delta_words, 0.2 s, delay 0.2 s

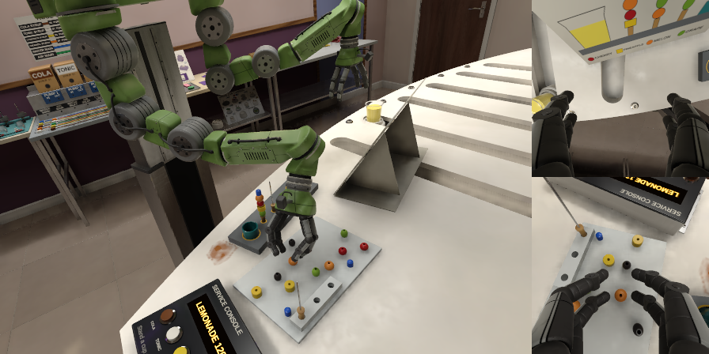R -19 532 515, -26 84 -48, -88 0 48, 31, tips 19 -24 147, 18 24 147, -18 24 147, -18 -24 146. L 257 354 1103, 0 100 0, -79 0 -62, 126, tips 18 74 147, 18 -74 147, -18 -74 147, -18 74 147. Base. Camera 595, -7 52 85, 99 14 0

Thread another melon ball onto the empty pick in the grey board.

R down 27 away 1 open 1t500500500i500499500m500500500r500500500 L right 1 near 1 B500500500
